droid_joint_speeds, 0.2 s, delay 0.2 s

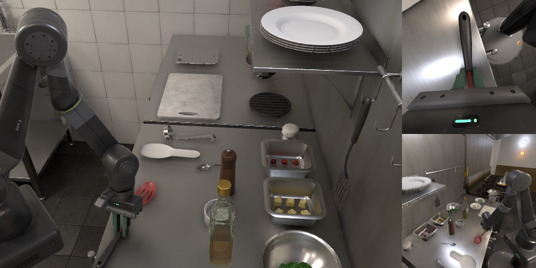R joints 24 40 117 -22 34 -34, 307 -229 14, -22 -13 -97, -49 87 0, 17. Torso joints 530. Camera 52 -891 905, 50 60 -62, 76 -65 0

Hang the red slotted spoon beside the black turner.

[-0.03, -0.46, -0.11, 0.05, 0.51, -0.38, 1.00, 0.000]
